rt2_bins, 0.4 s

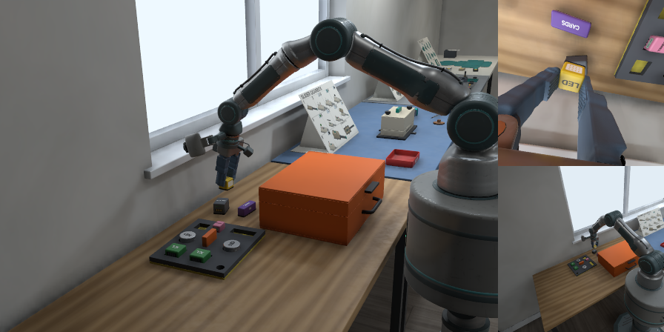R 755 125 116, 24 1 -97, -4 100 0, 35. Base. Camera -247 1276 685, 58 -75 -32, -80 -60 -3

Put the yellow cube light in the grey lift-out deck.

0 114 198 126 128 127 147 254 128 128 128
